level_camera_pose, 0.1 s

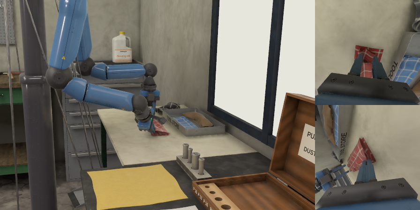R -20 459 1490, 24 68 70, -22 73 -64, 2. L -36 445 1721, 0 100 0, 98 0 21, 31. Base. Camera 1289, 0 23 97, 100 -1 0
R495615623524568570478573436002 L491611680500600500598500521031 B500500500

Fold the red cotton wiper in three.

R495615623523568569478573436000 L491611680500600500598500520025
